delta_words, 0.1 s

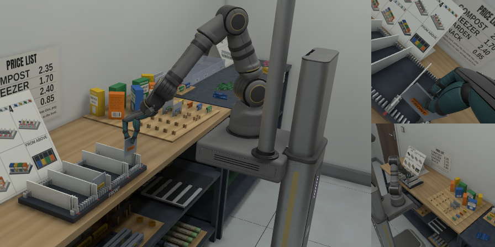R -148 621 1410, -4 99 -15, -91 3 41, 0, tips 12 32 105, 18 44 105, 2 44 105. Base. Camera 757, 2 36 93, 100 -6 0

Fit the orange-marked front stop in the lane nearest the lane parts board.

R down 10 tipaway 1 ccw 1 tipleft 1t501508498i499495498m501497499 B500500500
